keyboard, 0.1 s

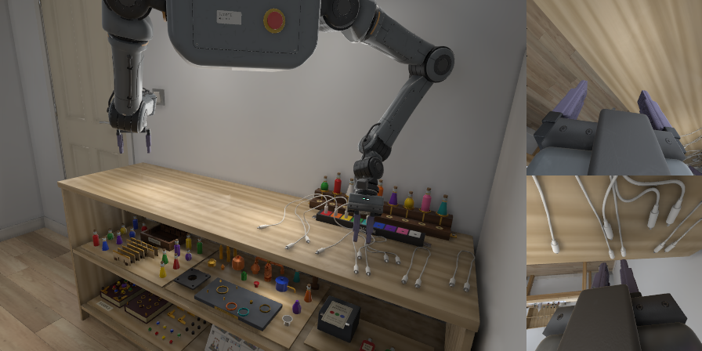R 290 406 804, -16 82 -55, 96 0 -28, 23. L -511 273 1264, 0 100 0, 98 0 21, 94. Base. Camera 479, 1 28 96, 100 -3 0

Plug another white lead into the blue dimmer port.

R> a6 f4 s14 k4 j1
